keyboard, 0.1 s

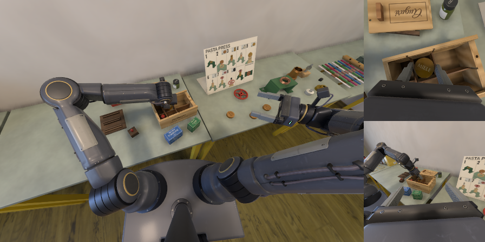R 299 376 300, -84 21 49, 52 6 85, 110. L -86 572 453, -5 90 43, 99 0 11, 58. Base. Camera 650, 0 86 51, 100 0 0

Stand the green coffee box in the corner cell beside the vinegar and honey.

L> d4 r15 s3 e2
